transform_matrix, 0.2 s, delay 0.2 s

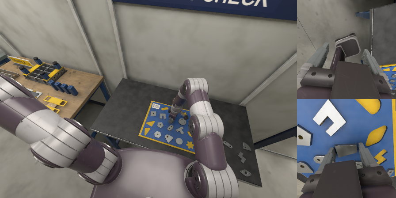R 474 -124 26, 1 0 -100, 90 -43 1, 65. L 168 462 195, 0 0 -100, 84 -54 0, 94. Base. Camera 16 11 875, 59 8 -80, 13 -99 0
right matrix: 0.428 0.904 0.007 0.474 0.904 -0.428 0.002 -0.124 0.004 0.006 -1.000 0.026; gripper: 0.065
left matrix: 0.542 0.840 -0.002 0.168 0.840 -0.542 0.002 0.462 0.001 -0.003 -1.000 0.195; gripper: 0.094
base: 0.000 0.000 0.000

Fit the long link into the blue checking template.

right matrix: 0.428 0.904 0.007 0.472 0.904 -0.428 0.002 -0.131 0.005 0.006 -1.000 0.050
left matrix: 0.542 0.840 -0.001 0.168 0.840 -0.542 0.002 0.461 0.001 -0.002 -1.000 0.195
